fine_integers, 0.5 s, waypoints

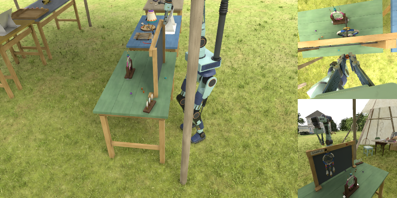R 177 -384 543, 18 -4 -98, -37 -93 -3, 14. Base. Camera 1149 1632 1360, -28 -73 -62, -92 39 -5
17672,-38403,54306,30709,-5928,2887,1404,0,0,0

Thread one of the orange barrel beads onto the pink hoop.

23776,-39900,56496,30679,-4907,1753,855,2,15,0
